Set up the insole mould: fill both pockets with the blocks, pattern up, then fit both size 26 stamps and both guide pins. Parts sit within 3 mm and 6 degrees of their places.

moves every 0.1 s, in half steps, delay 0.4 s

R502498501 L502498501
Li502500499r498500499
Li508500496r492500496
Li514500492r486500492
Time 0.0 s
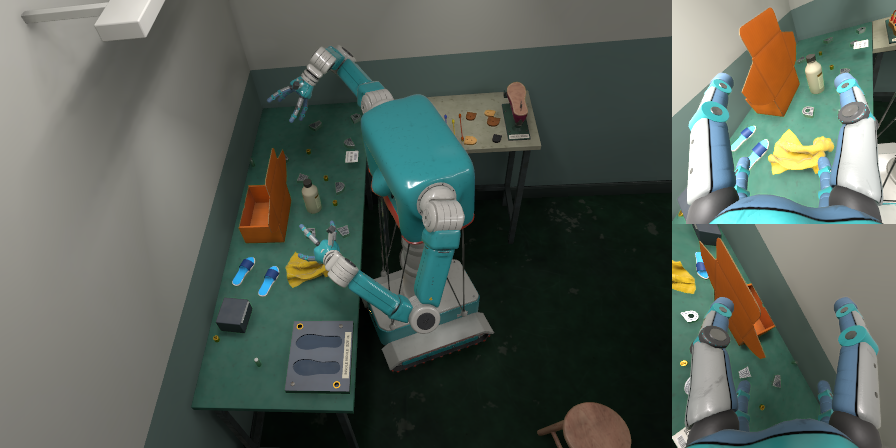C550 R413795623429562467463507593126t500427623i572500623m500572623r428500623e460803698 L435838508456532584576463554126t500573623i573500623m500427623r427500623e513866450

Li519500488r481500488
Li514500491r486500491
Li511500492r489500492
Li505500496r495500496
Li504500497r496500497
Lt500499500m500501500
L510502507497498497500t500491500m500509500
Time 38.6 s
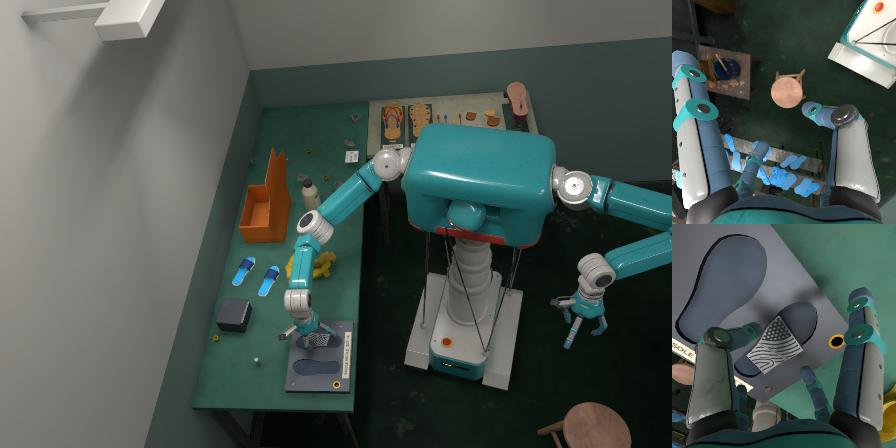C550 R425877448498600499505502600082t500450623i590500614m500546623r414500616e433835520 L621852424498598482423510563056t500535623i596500609m500465623r407500611e690788456

R514424579480502519500i501500499r498500498e462436601
R518436590480500519500r498500498
R520448595489500515500r498500498
R518456599500502504500r498500498
R518460601509502495500i502500498
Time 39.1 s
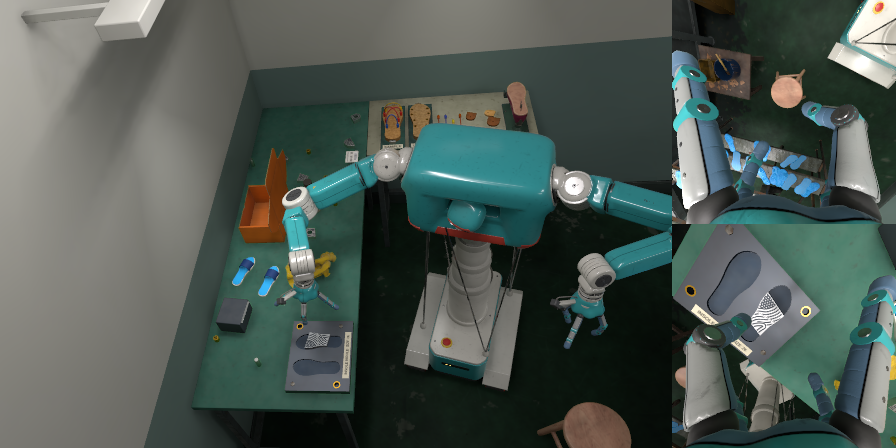C550 R428854465484597483505518598091t500447623i596500609m500552623r408500612e422819540 L621852424498598482423510563056t500535623i596500609m500465623r407500611e690788456

R517464598514500489500e510434584
R517476587511500490500r496500497e514470570
R512492574507500494500e515500564
R506508549e511514543
R504514526r497500497e505520527
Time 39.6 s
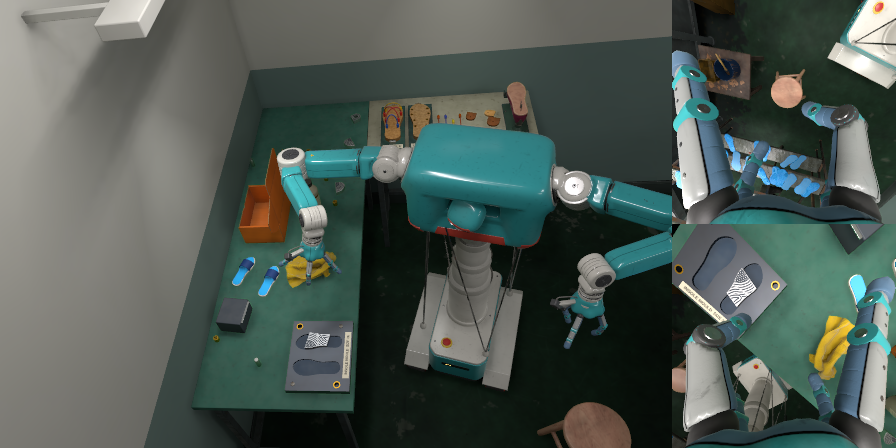C550 R432844489483597485506516598091t500447623i595500610m500552623r410500614e421801566 L621852424498598482423510563056t500535623i596500609m500465623r407500611e690788456

R502510510r497500497e502512510
Rr497500497
hold
hold
R497498501 L499498502 B499501497
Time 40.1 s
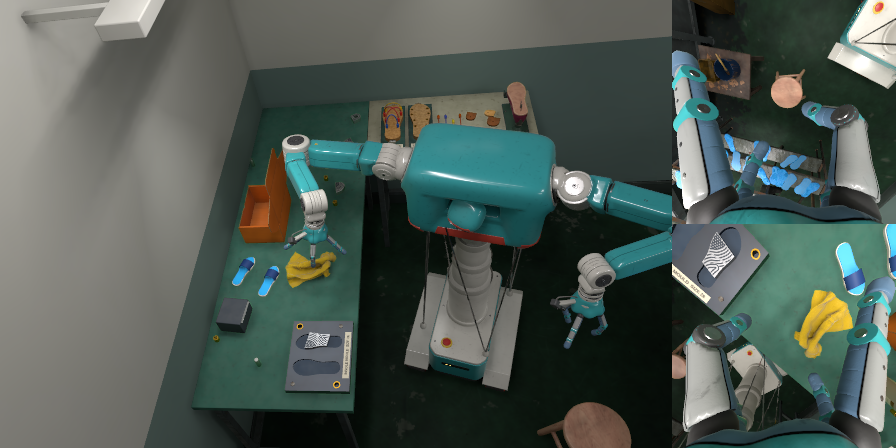C550 R434845501485598488507513599091t500447623i595500610m500552623r407500612e423803576 L621852424498598482423510563056t500535623i596500609m500465623r407500611e690788456

B497501490
B493501480
R502496505 B490500471
B487499463
L498498499 B484499453
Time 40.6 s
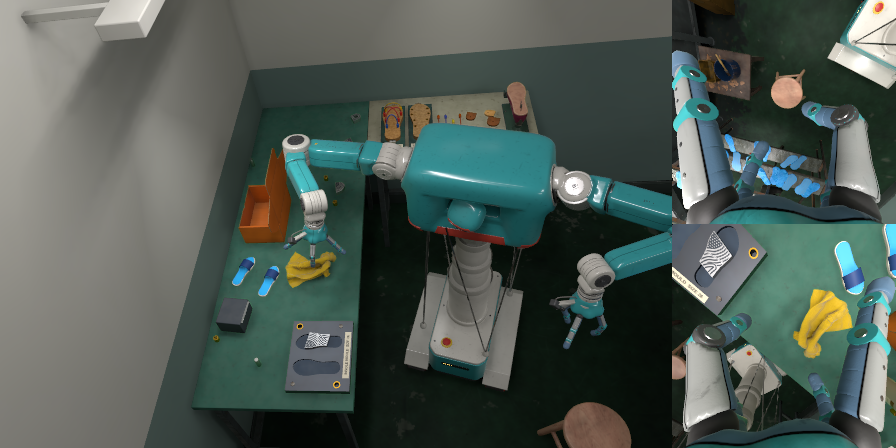C550 R433845503485598489508513599091t500447623i595500610m500552623r407500611e424803579 L619852424498598482424510564056t500535623i596500609m500465623r407500611e689788454

R499498502 B482498442
L500498500 B480497435
R499498502 L498498499 B478496426
B476495417
B475494409
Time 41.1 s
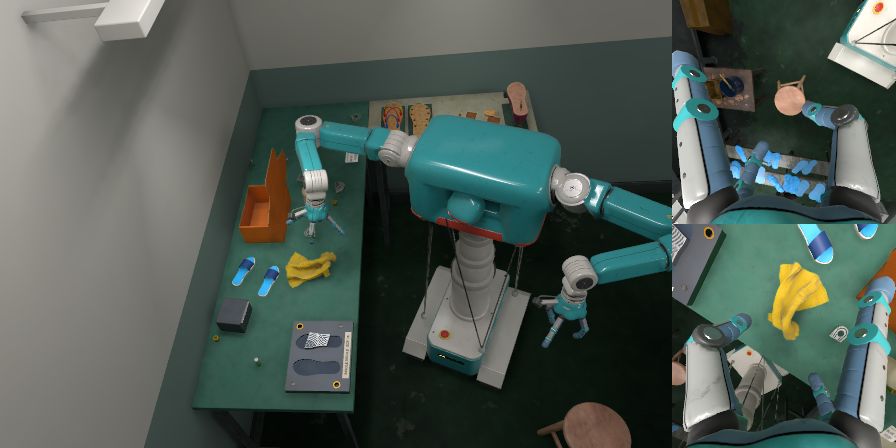C550 R434845531484598491523513596091t500447623i595500610m500552623r407500611e437803607 L606852424495598482435510575056t500535623i596500609m500465623r407500611e679788443

R501498503 L500498500 B475493400
R499498502500502500500 B476493394
B477492394
L500498500 B478491397
B479489402
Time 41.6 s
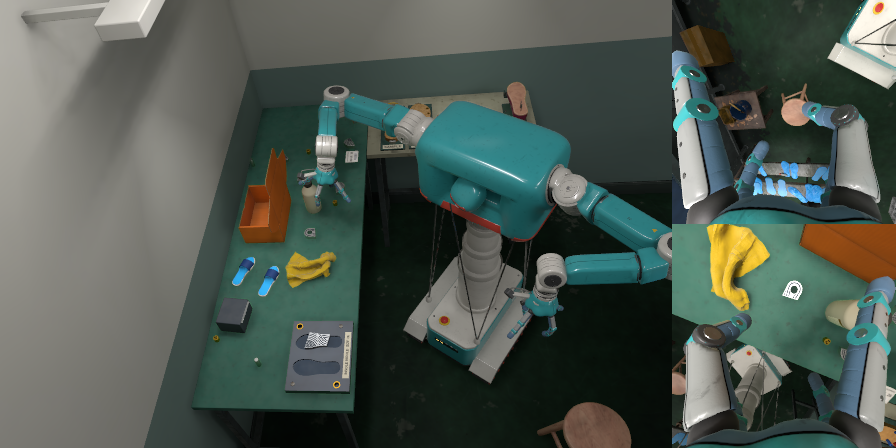C550 R444845573482598495545513588091t500447623i595500610m500552623r407500611e464804646 L586852429491598484454510588056t500535623i596500609m500465623r407500611e662788431

B481488409
B484487417
B486486426
B489485439
R501498498 L503498499 B492484453
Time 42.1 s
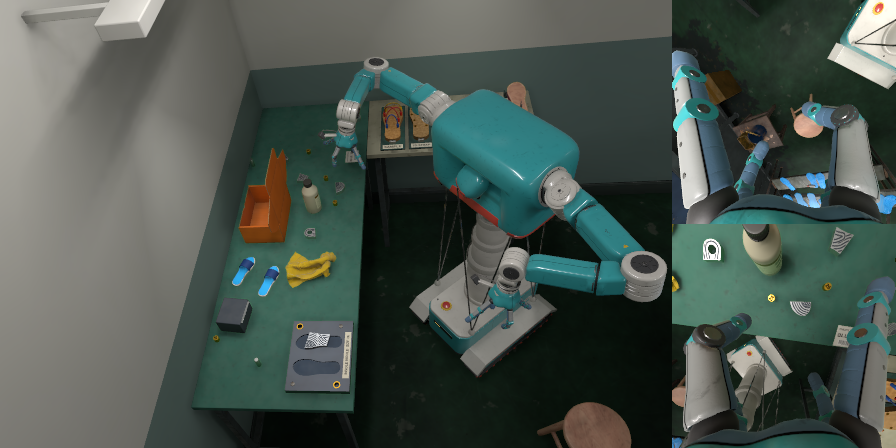C550 R462845613481598499566513574091t500447623i595500610m500552623r407500611e500804679 L563852438487598487478510597056t500535623i596500609m500465623r407500611e637789420

R499498497 B495483470
R497498497500498500500 B500482484
B510481491
L500498500 B521481500
B531483509
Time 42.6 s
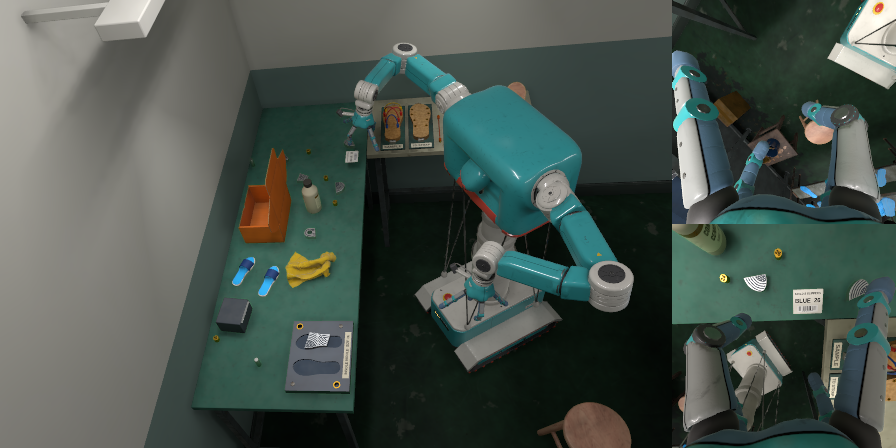C550 R476845633481598502577513563091t500447623i595500610m500552623r407500611e523804692 L549852445485598489493510599056t500535623i596500609m500465623r407500611e619788416

R497498497 B540484506
B549484502
R498500499 L498498499 B555484499
B560485497
B563486496
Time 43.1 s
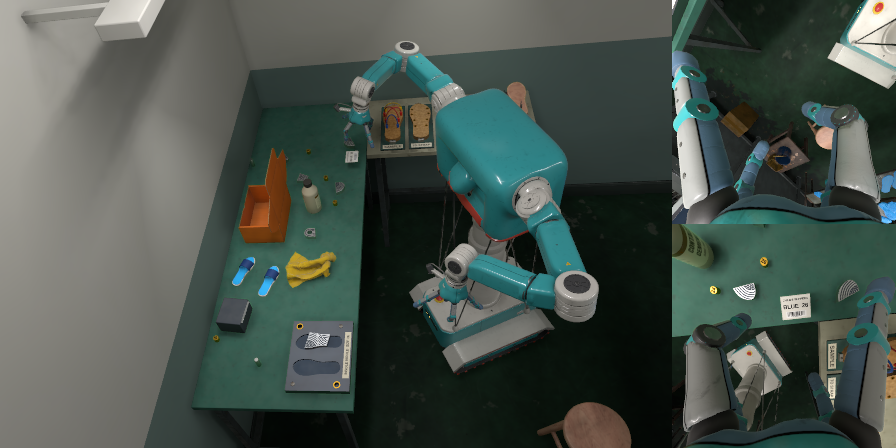C550 R468845637481598504581513557091t500447623i595500610m500552623r407500611e520803692 L527852443484598490501510599056t500535623i596500609m500465623r407500611e594788409

B564486496
B562486497
B559486499
B553487502
B545487504
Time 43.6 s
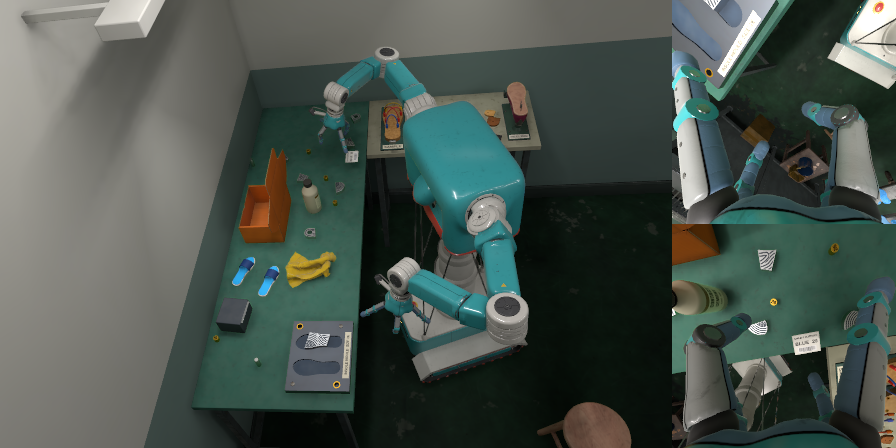C550 R443845635482598505586513550091t500447623i595500610m500552623r407500611e500803686 L484852437484598491509510599056t500535623i596500609m500465623r407500611e549788398

B536486508
B526486512
B515486516
hold
hold
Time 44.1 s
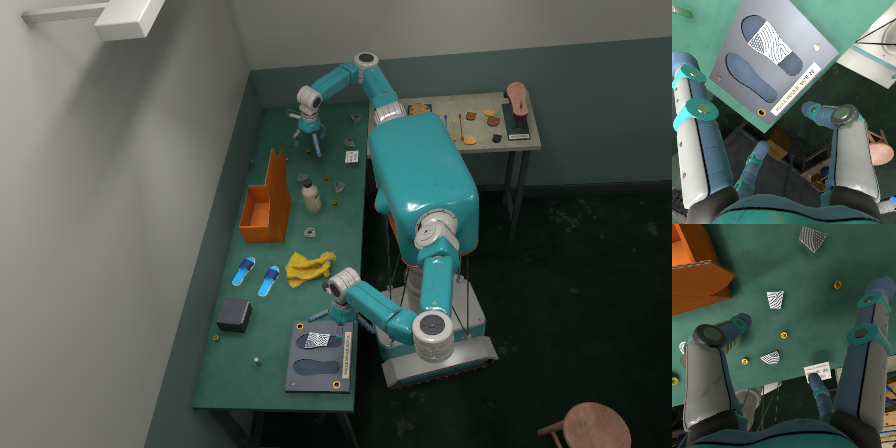C550 R422845635482598507589513543091t500447623i595500610m500552623r407500611e483803682 L449852435483598493517510598056t500535623i596500609m500465623r407500611e512788391

hold
hold
R501504522500498500500 B500500500
R502510547500496500500
R495524573503492499500
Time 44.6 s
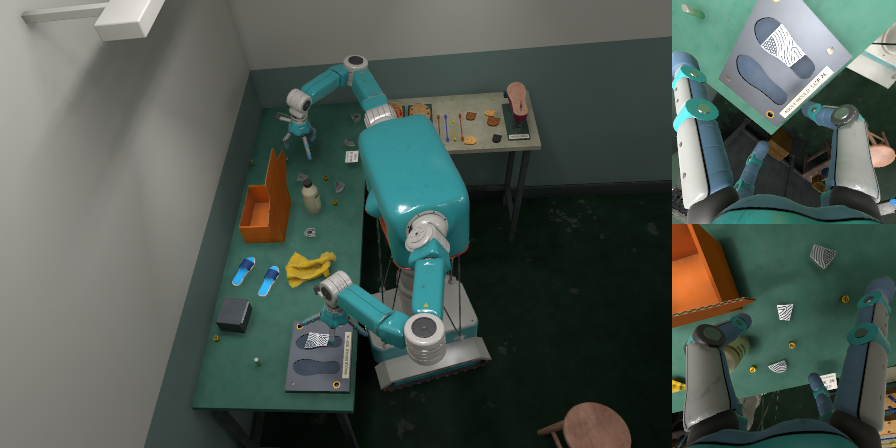C550 R416845632482598506588513546091t500447623i595500610m500552623r407500611e474803680 L448852433483598492514510598056t500535623i596500609m500465623r407500611e511788390

R490532588505488503500
R467546582509484504500 L504496502
R436558563510480502500 L497498501
R418560544505478494500
R412558532500478487500e419502480
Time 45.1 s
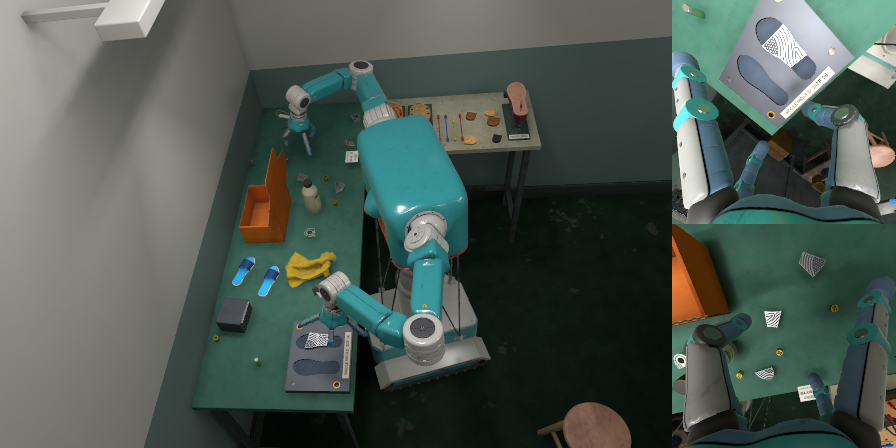C550 R414850646481598507585513551091t500447623i595500610m500552623r407500611e482812682 L448852432483598492514510599056t500535623i596500609m500465623r407500611e511788390

R413562535494480480500e410530470
R420570540489482475500e409552458
R441570537491486481500
R465566528494490489500
R484550517497494497500
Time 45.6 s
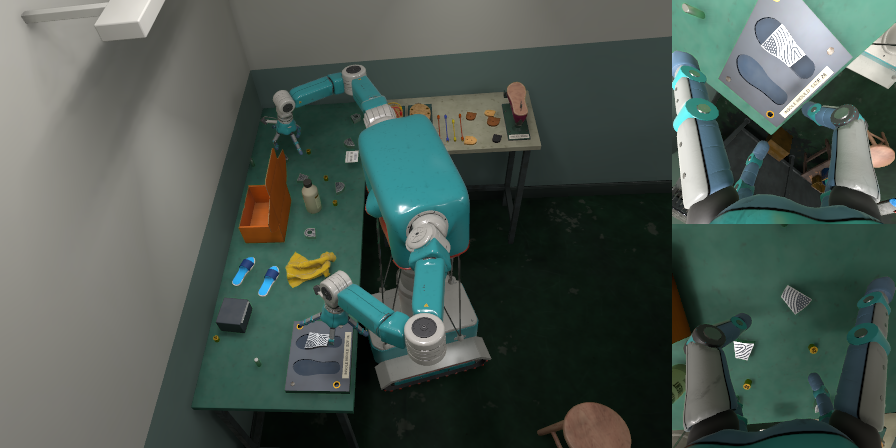C550 R393868659490599505574504567091t500447623i595500610m500552623r407500611e468815678 L448852433483598492514510599056t500535623i596500609m500465623r407500611e511788390

R492534507
R497518503
R498506499500500500500 L503498499
hold
R501496498
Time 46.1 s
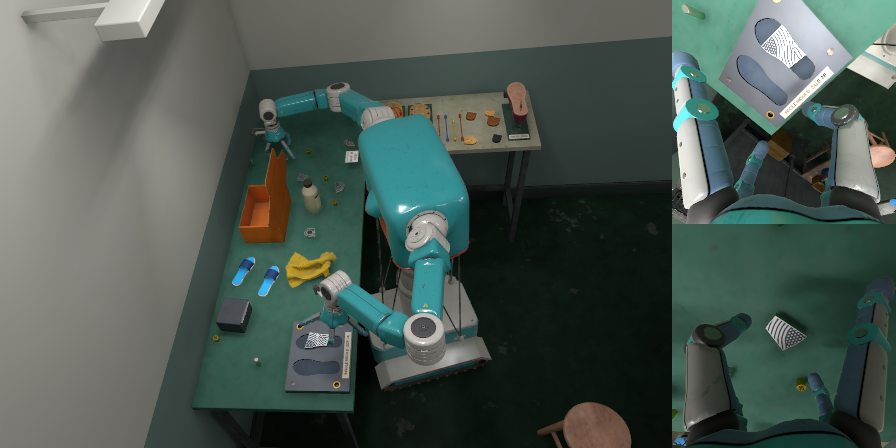C550 R384884666500600500568500573091t500447623i595500610m500552623r407500611e457825670 L448852433483598492514510599056t500535623i596500609m500465623r407500611e511788390

hold
hold
R500498500
hold
hold
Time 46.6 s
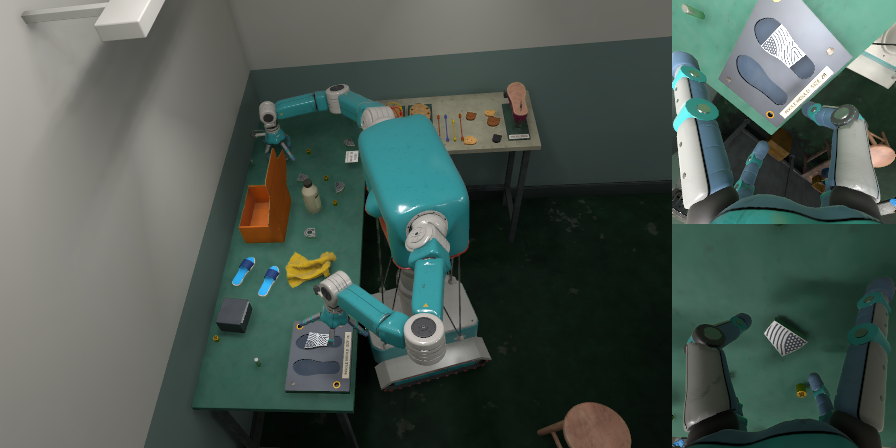C550 R384885666500600500568500573091t500447623i595500610m500552623r407500611e456826670 L448852433483598492514510598056t500535623i596500609m500465623r407500611e511788390

hold
R504516500500502500500t500508500m500492500
R504536500500504500500t500512500m500488500
R504544502m500488500
R502538501t500506500m500488500
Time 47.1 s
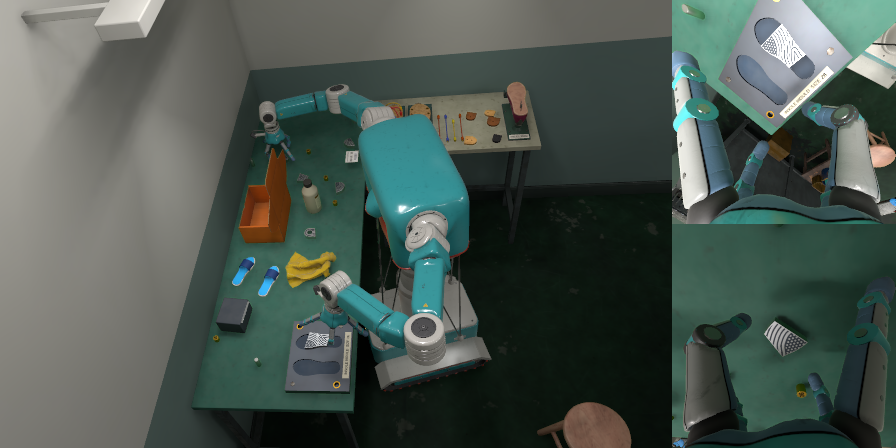C550 R384885666500600500568500573091t500447623i595500610m500552623r407500611e456826670 L448852433483598492514510598056t500535623i596500609m500465623r407500611e511788390

R500526500t500507500m500488500
R500514500t500511500m500488500
Rt500512500m500493500
Rt500506500m500495500
R502498501t500504498i501500499m500494498
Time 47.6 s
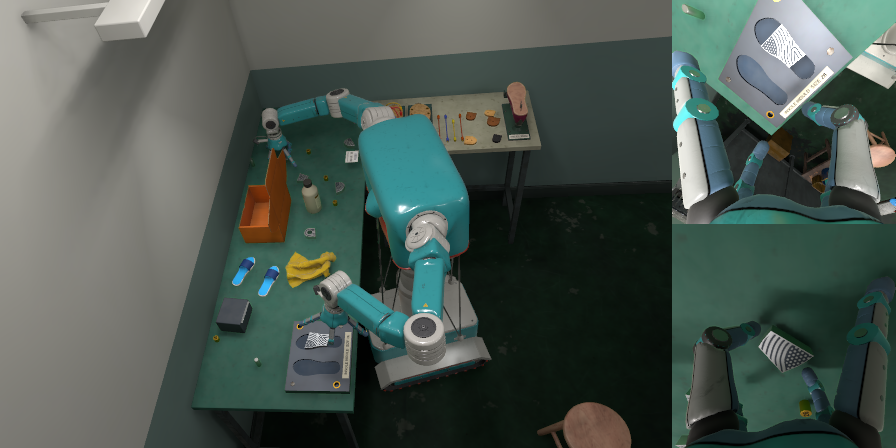C550 R385895666500600500570500572063t500460623i595500610m500536623r407500611e456830668 L448852433483598492514510598056t500535623i596500609m500465623r407500611e511788390

Rt500512495i499500501m500480492r499500499
Rt500521491i497500503m500469485r502500502
Rt500523490i495500504m500468484r504500503
Ri494500505m500468484r505500504
Ri495500504r505500503
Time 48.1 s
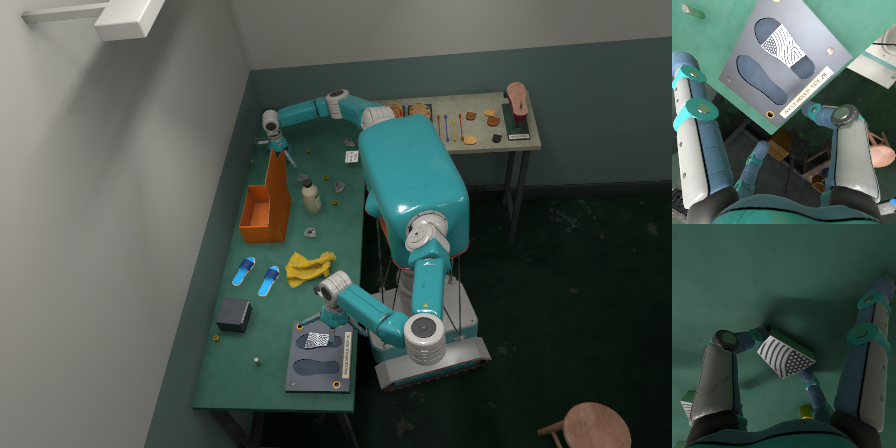C550 R385896666500600500570500572049t500468623i594500610m500530623r407500611e456831668 L448852433483598492514510598056t500535623i596500609m500465623r407500611e511788390

Ri495500504r505500503
Rr504500503
R501494498r506500503
R501484498
R502468501502500501500r502500501
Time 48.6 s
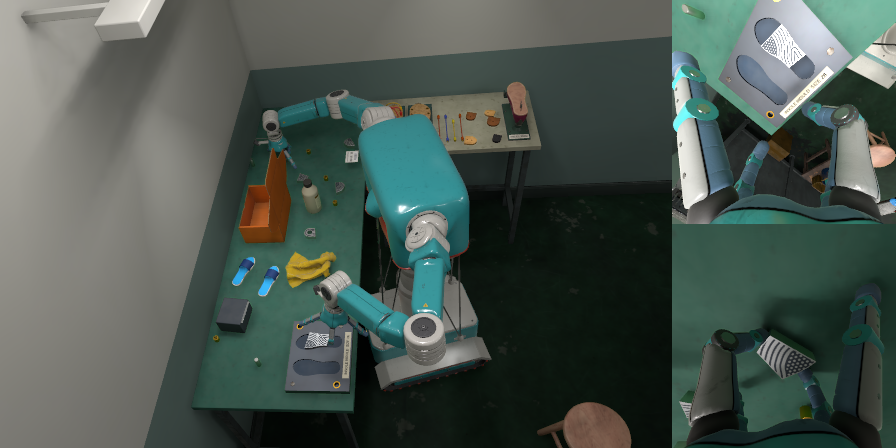C550 R385896666500600500570500572047t500469622i587500616m500529622r414500617e456831668 L448852433483598492514510598056t500535623i596500609m500465623r407500611e511788390

R504436500503494503500r504500502
R509402495506484507500e521456527
R516382490508476512500
R527380484511472514500
R541384477515470516500r502500501
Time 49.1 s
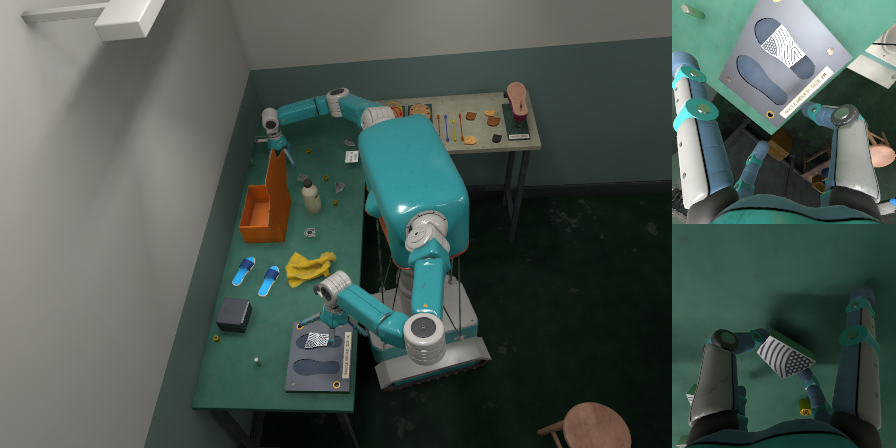C550 R385886666498600501567500574047t500469622i585500617m500529622r420500620e457827670 L448852433483598492514510598056t500535623i596500609m500465623r407500611e511788390

R554392468515468516500e561416530
R568408457514468513500e566436524
R577422452513470510500e563472516 Le500494500
R575436457510476507500
R568456463507484503500
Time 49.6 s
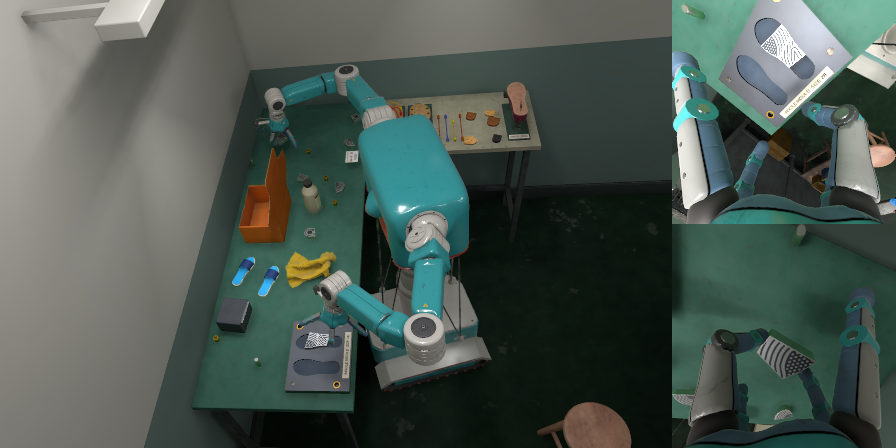C550 R393859661484598510547499588047t500469622i585500617m500529622r423500622e470806679 L448852433483598492514510598056t500535623i596500609m500465623r407500611e511789390

R549476474505490503500
R531498486504494502500
R516504494
R505500498
hold
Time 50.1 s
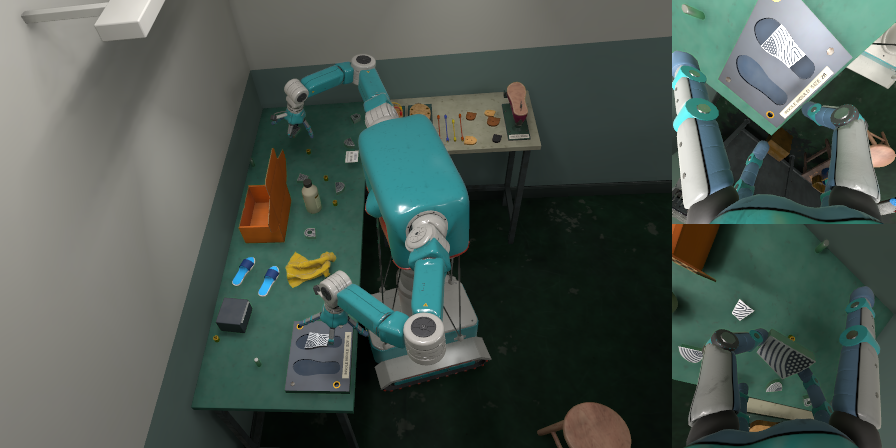C550 R411844650475596515529493596047t500469622i585500617m500529622r424500622e483806682 L448852433483598492514510598056t500535623i596500609m500465623r407500611e511788390

hold
B498500500
B491500501
B482500502
B472500504
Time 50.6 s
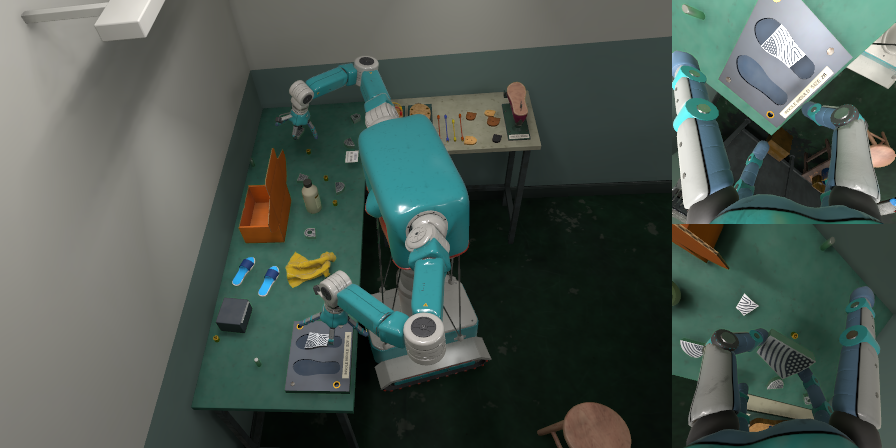C550 R413845650474595515528492596047t500469622i585500617m500529622r424500622e484807682 L448852433483598492514510598056t500535623i596500609m500465623r407500611e511788390

B462500505
B454500505
B447500506
B440500507
B436500508
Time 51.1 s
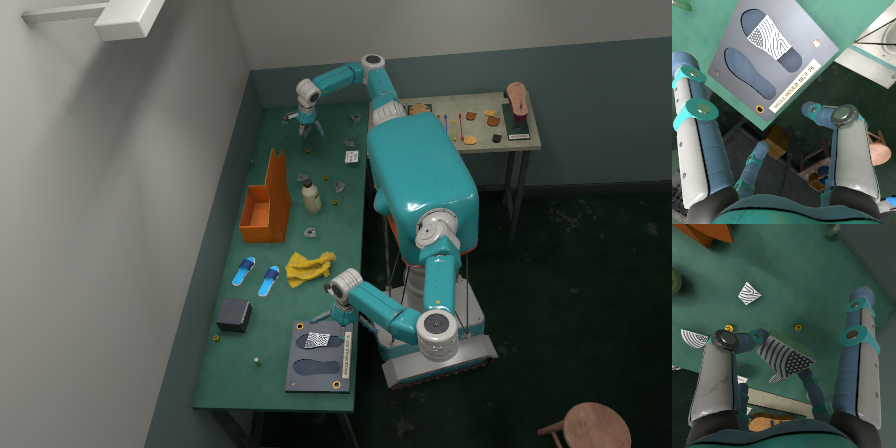C550 R423845652474596515527492596047t500469622i585500617m500529622r424500622e495807685 L460852435484598492513510599056t500535623i596500609m500465623r407500611e524788393

B434500509
B433500510
B434500509
B436501509
B441501509
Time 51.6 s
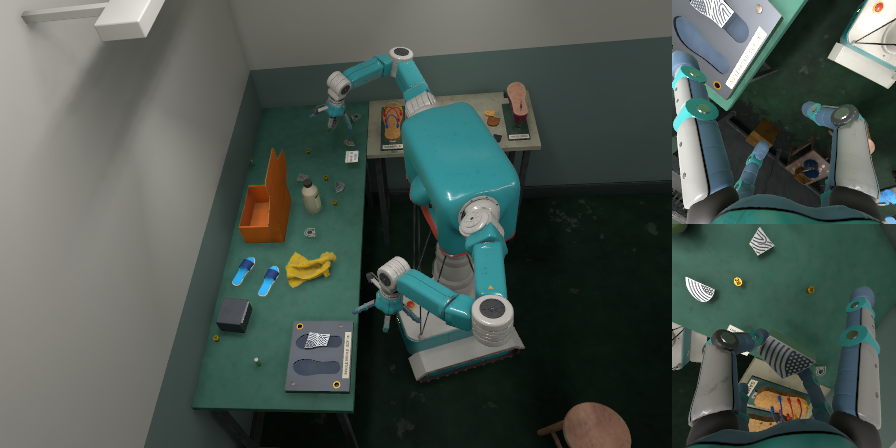C550 R457845658474595514525492597047t500469622i585500617m500529622r424500622e524807692 L498852442484598492511510599056t500535623i596500609m500465623r407500611e559788401

B447501510
B454501510
B463500509
B472500509
B482500507
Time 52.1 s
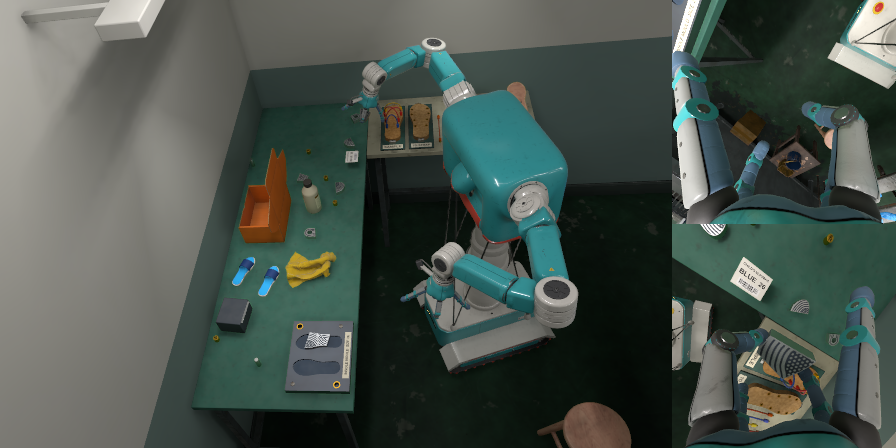C550 R484845664473595514523492597047t500469622i585500617m500529622r424500622e554807700 L529852449483598491509510599056t500535623i596500609m500465623r407500611e594788409

hold
B500500508
B503500513
B506500520
R504496500 L506496501 B508501528
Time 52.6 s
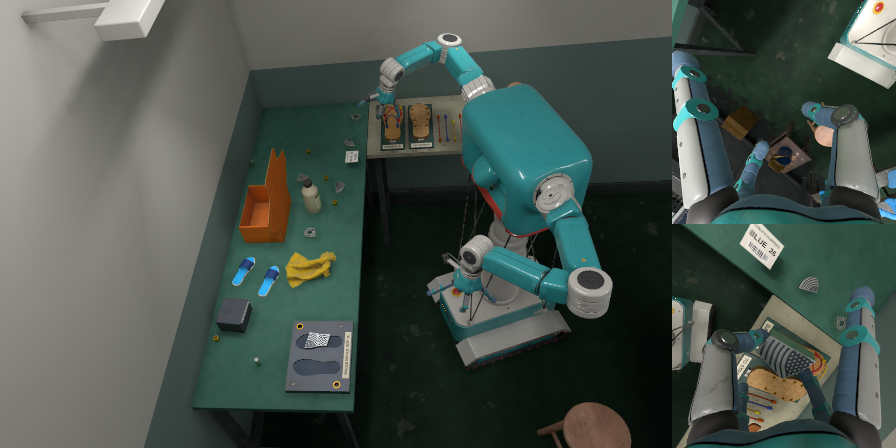C550 R495844666473595513522493597047t500469622i585500617m500529622r424500622e564807703 L544851451483598491508511599056t500535623i596500609m500465623r407500611e609788413

L503498499 B510502536
B512502544
R498496499 L501498498 B514503550
B516504555
R499496497 B518506557
